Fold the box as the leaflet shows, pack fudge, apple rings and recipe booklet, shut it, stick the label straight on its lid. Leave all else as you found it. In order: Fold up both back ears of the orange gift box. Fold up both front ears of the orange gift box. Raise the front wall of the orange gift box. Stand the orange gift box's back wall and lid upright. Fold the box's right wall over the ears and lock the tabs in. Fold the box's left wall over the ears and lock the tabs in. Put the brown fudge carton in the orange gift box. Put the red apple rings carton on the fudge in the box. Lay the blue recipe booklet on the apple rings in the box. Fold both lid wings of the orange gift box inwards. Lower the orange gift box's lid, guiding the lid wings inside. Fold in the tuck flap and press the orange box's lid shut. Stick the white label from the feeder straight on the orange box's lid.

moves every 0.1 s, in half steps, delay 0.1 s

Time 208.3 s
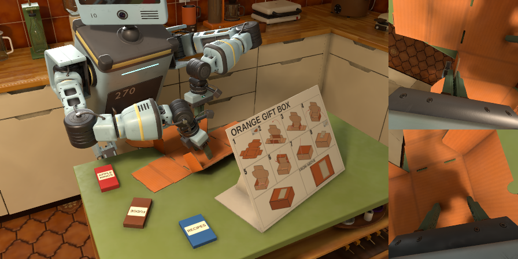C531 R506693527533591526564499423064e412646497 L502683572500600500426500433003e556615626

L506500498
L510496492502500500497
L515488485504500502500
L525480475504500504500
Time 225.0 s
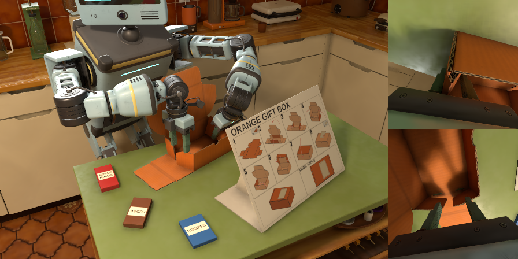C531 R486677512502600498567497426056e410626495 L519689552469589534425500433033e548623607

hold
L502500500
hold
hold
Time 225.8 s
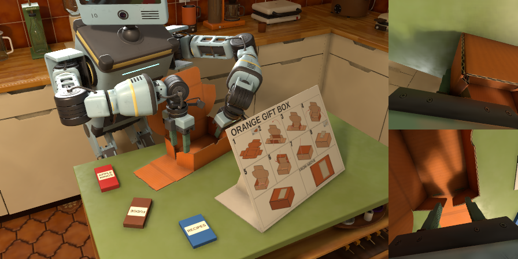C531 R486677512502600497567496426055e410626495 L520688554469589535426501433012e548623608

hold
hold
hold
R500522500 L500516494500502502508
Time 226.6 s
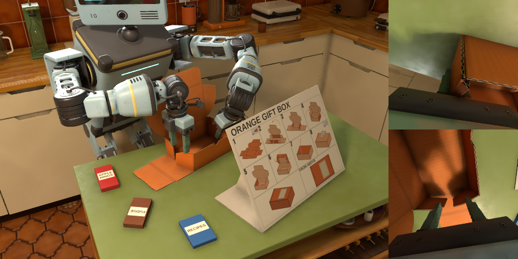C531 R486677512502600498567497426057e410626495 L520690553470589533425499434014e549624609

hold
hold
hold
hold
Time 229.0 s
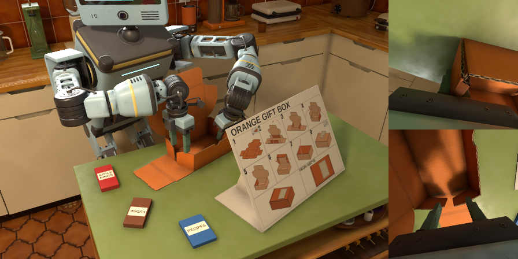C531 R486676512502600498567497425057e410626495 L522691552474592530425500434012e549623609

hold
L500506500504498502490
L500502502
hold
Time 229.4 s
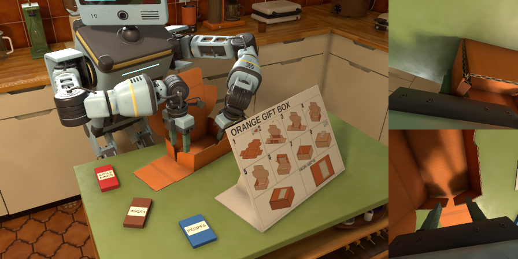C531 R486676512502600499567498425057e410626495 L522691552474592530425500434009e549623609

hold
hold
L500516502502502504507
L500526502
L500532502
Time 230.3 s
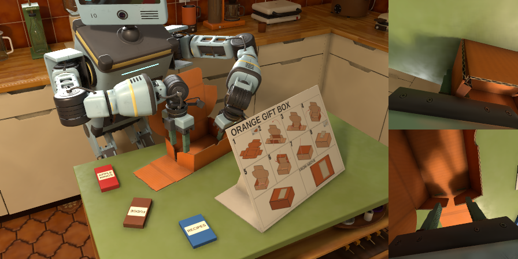C531 R486676512502600499567498425057e410626495 L522691552474592529425500434009e549623609

hold
L498532504510500508500
L496532506515500513500
L496530506519500517500
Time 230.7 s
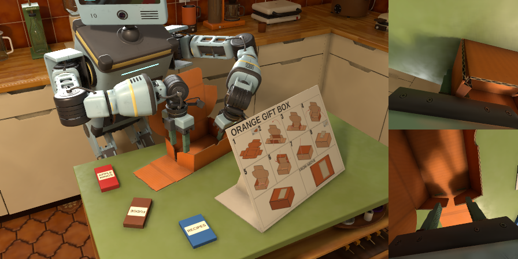C531 R486676512502600498567498425057e410626495 L522691552474592530425500434009e549623609

L494530508521500519507
L496530506519500517500
L496530506517500515500
hold
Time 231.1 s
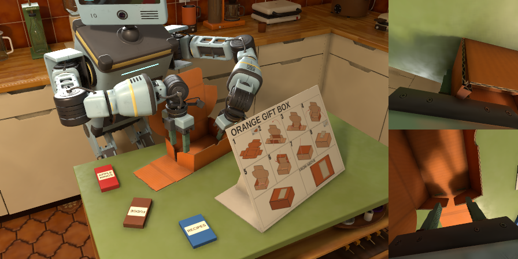C531 R486676512502600498567498425057e410626495 L521691552471590533425500434009e549624608

hold
hold
hold
hold
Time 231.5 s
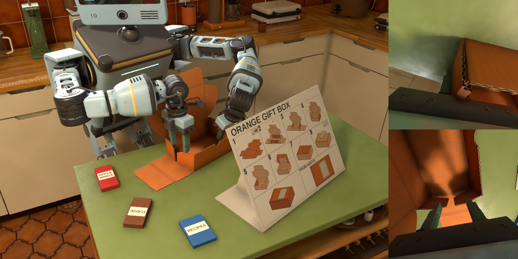C531 R486676512502600499567498425057e410626495 L521691552471590533425500434009e549625608

hold
L496532508517500515509
L497532512521500519500
L495534516523500521500
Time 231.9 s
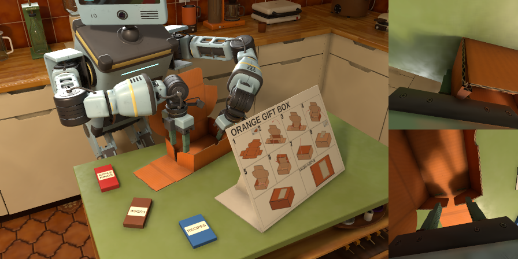C531 R486676512502600499567498425057e410626495 L521691553470589534425500434010e548625608

L495536518525500521500
hold
L497540516
hold
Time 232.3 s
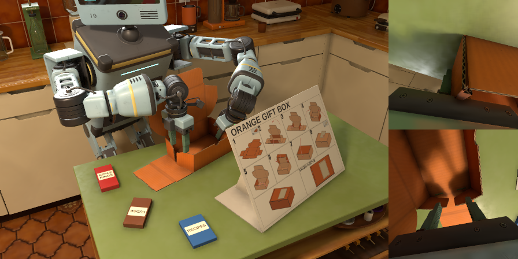C531 R485676512502600499567498425057e410626495 L521690553466586538425500434010e548626607

hold
L499542516519500513514
L501542518522500509500
L503544518524500507500
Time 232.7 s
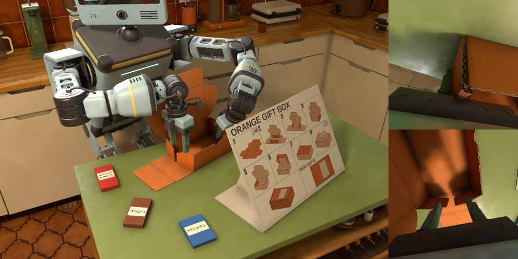C531 R485676512502600499567498425057e410626495 L521690553467586539425500434018e548626607

L503544518524498505500
L505544520526498503500
L505544520526498503500
hold
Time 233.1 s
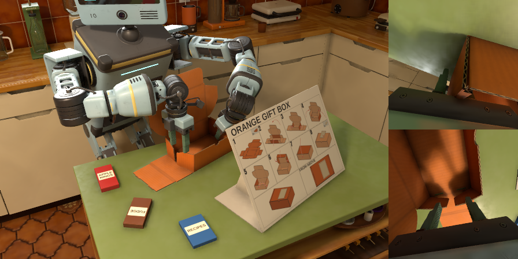C531 R485676512502600499567498425057e410626495 L521690554471586543425507434024e546625605

L501542516520500509500
hold
hold
L501542514517498511493
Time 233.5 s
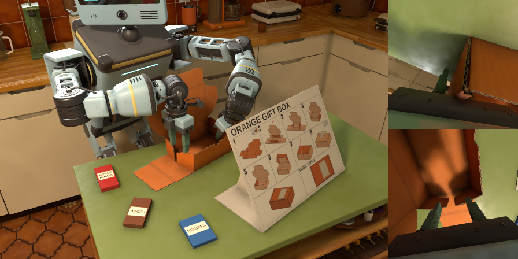C531 R485676512501600499567498425057e410626495 L522690555473585545425511434024e546625604

hold
L501544516518500509493
L503544518
L503542520522502507494
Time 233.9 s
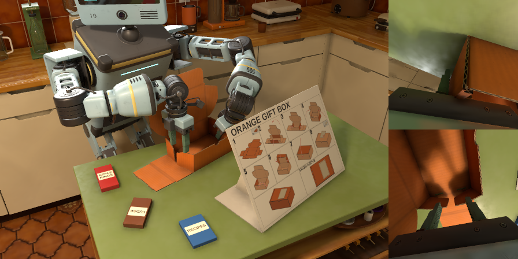C531 R485676512502600499567498425057e410626495 L521690554471586542426508433015e546625605

L505542520522502507494
hold
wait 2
L507542522524504505496
hold
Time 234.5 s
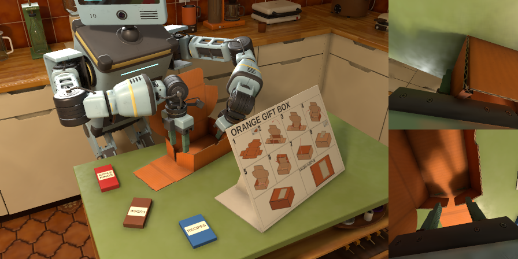C531 R485676512502600499567498425057e410626495 L521690554469586541427507432012e547625605

L507542522
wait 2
L505534518518504505513
L503524514512504505500
L500516508508504506500
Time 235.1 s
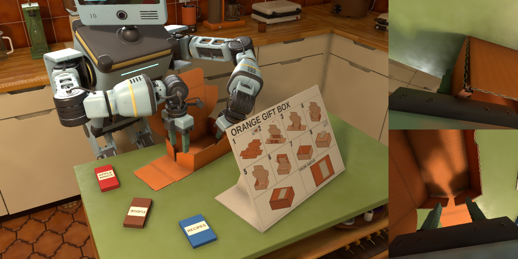C531 R485676512501600499567498425057e410626495 L521690554469586540426505432020e547625606

L496506504502502506500
L494498500496500506500
L494490496494500504500
L496490496496500502500
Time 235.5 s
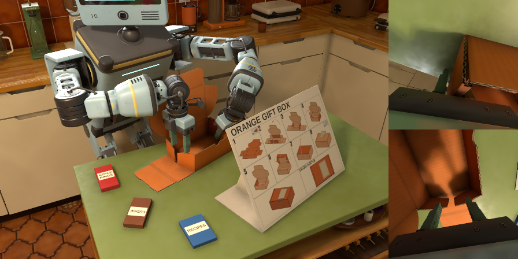C531 R486676512501600499567498425057e410626495 L521689554468587537426501433024e548625608

hold
hold
hold
hold
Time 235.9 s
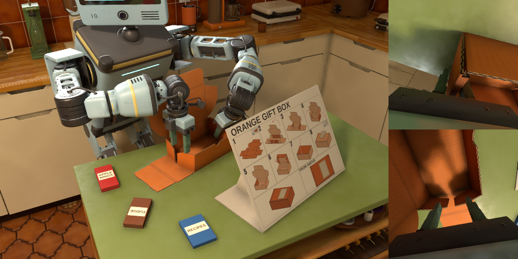C531 R486676512501600499567498425057e410626495 L520688553468588536426500433024e549624608

hold
L498504500
hold
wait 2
R500488498500500502497 L500504500498500500497
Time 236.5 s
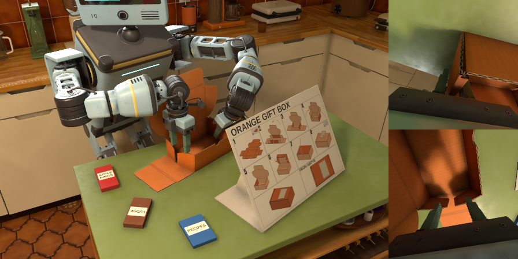C531 R486676512501600499567498425057e410626495 L520688553468587536426500433024e549624608

R496472492500496502500 L500506500498498498500
R475464473502476500497 L502508500498498498497
R450468452502452500500 L500510500
R431482437502432500497e431496481 L498514500500500500497
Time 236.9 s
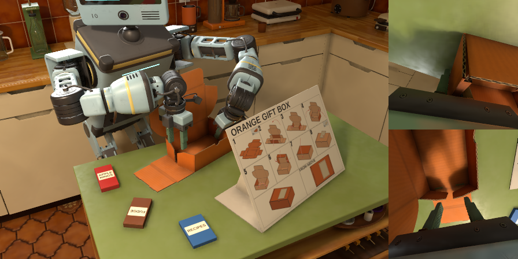C531 R482671508501600500575499434051e408624494 L520690553468588535426500432019e549624609

R423500430500418500500e423506482 L498516500
R423516432500410500497e423514486 L500520502502500500497
R427526437500406502500 L500524502
R433530441500402500500 L498524502502500502497
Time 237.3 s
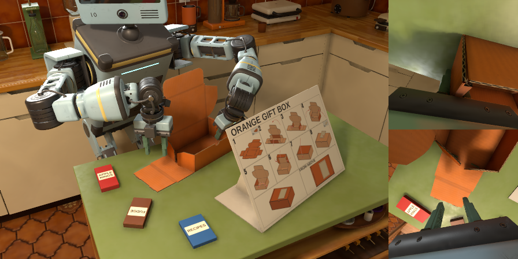C531 R466671494500600501600500491045e391626491 L520690553469589534426500432013e549624609

R435540447500402500500
R444554451498412500500
R456576462498428502500e460528500
R475580475498452504500e478526499
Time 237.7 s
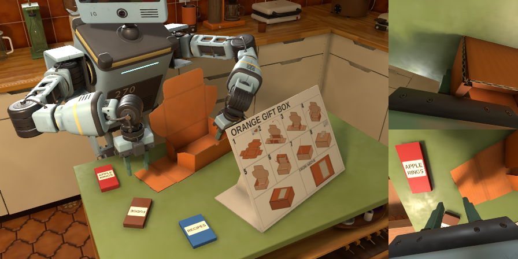C531 R452681483499600500583501555045e377632490 L520691553470590532427500432011e549624609

R489570486498476502500e490524500 Le500512494
R500546496 L496520504
R502530498 L496520504506500506497
R502518500
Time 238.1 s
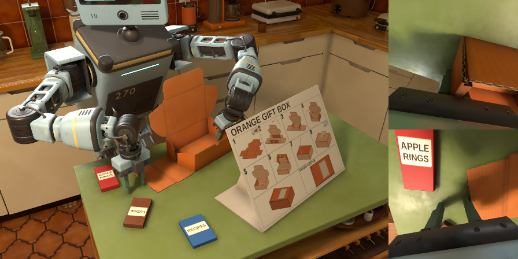C531 R449694481498600499573503568045e374637490 L520691553471590532426500432011e549624609

R502514498
hold
hold
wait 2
R510510500500498504500
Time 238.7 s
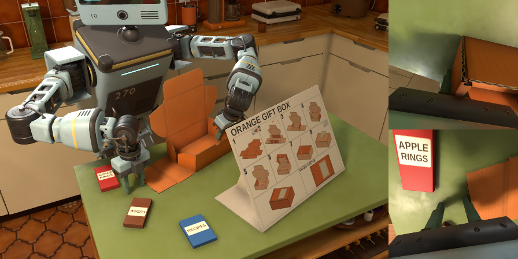C531 R449694481499600499573502568045e373637490 L520691553470590532427500432010e549624609

R518506501
R522508505500498500500
R520508509
R514502507502500498500
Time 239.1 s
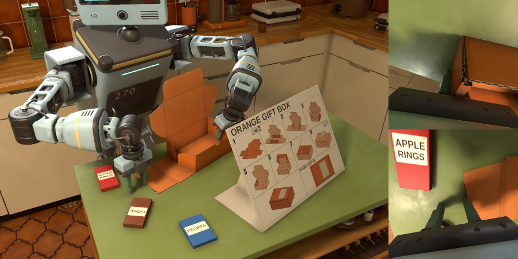C531 R452694481498600499572502570044e376637490 L520691553471590532427500432010e549624609

R510494506504500498500
R512482507
R514468509
R517462511
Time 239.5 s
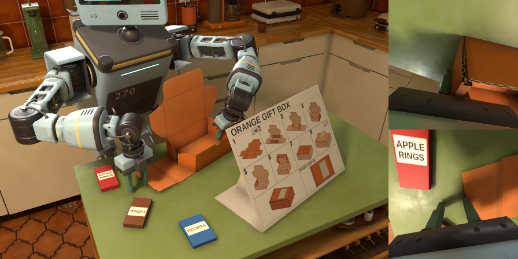C531 R452692482498600500572501569043e376637490 L520691553471590532427500432010e549624609

R517464511
R514478509
hold
hold
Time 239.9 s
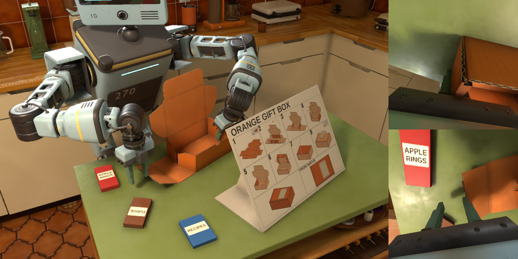C531 R453686483498600500572501570044e377634490 L520691553471590532427500432010e549624609

hold
R517492511
R525486519504500496500
R537488530515500483500
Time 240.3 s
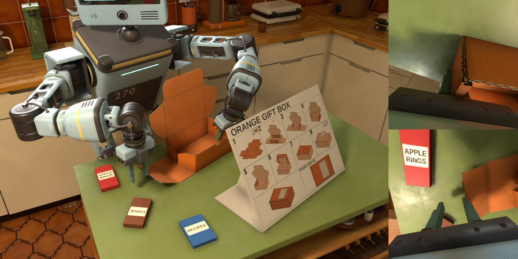C531 R454684484499600500572501569043e378634490 L520691553471590532427500432010e549624609

R546496540527500471500
R556510549532500466500e490524500
R552514546531502471500e494522500
R531522527513502487500e504516500
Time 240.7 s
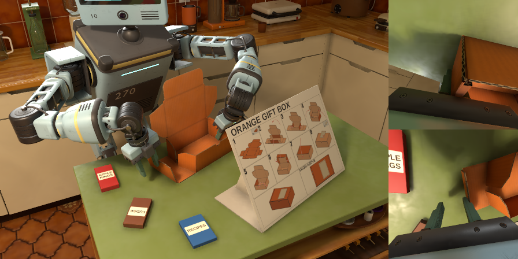C531 R463684492518597518569474567045e377637490 L520691553470590532427500432010e549624609

R512538509494500506500
R502546500477500523500
R498546494469500531500
R500536496475500527500
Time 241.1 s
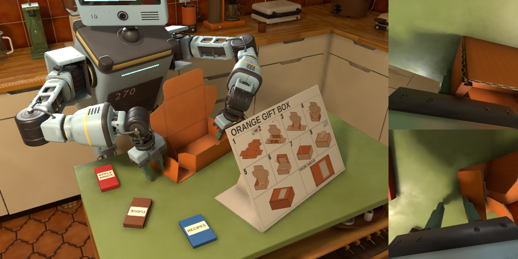C531 R465691494511599512571484568045e381639490 L520691553471590532427500432010e549624609

R502530500483500519500
R502526502490500510500
R504522504496500506500
hold
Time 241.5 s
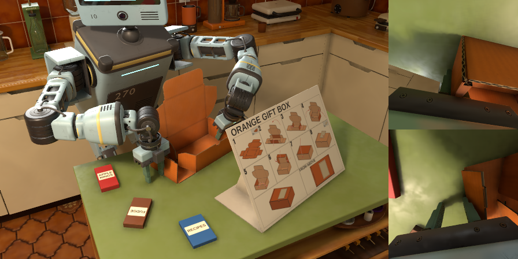C531 R465694493501600501572499569043e387637490 L520691553471590532427500432010e549624609

hold
hold
R510510508
R513508511
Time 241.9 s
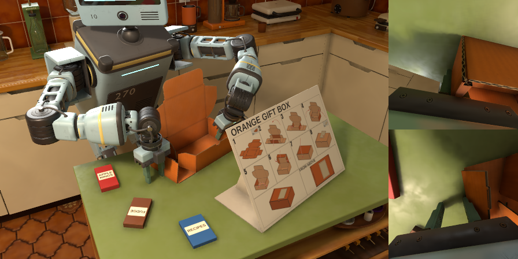C531 R465694494499600500572500569044e388638490 L520691553471590532427500432010e549624609

R513502511504500498500
R512494509508498494500
R515484511513500485500
R517478511521500477500
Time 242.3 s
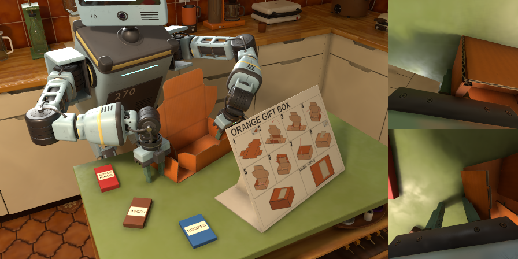C531 R465694494501600502572498569043e388638490 L520691553471590532427500432010e549624609

R519478513531500469500
R521478517536500462500e450520502
R525476521542500462500e456524504
R527474525546496464500e470532505
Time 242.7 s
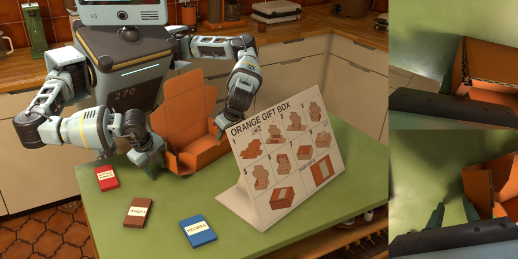C531 R467688496524594525568466565043e379641490 L521691553470590532427500432010e549624609

R534470532549490470500e496534504
R540466540549486478500e522530503
R542464548546480490500e552522502
R545462556538474500500e576510500 L486520499510506502508
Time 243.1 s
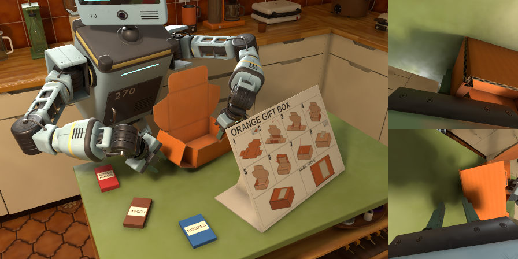C531 R470683500535576555556436552041e376646491 L522691554467590529428496430012e551624611

R549466562530474507500
R557474567525476511500 L484520497516506495508
R506502500500500500500 L504502500500500500508
R500514494494508496500 L502504498500502502508
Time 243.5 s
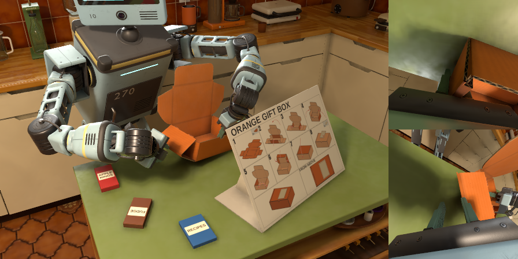C531 R472676504521566572552430549041e389647491 L523691555465590527429493430017e552625614

R500510502498504500497 L498506498508502498508
hold
L498506500502500500508
hold
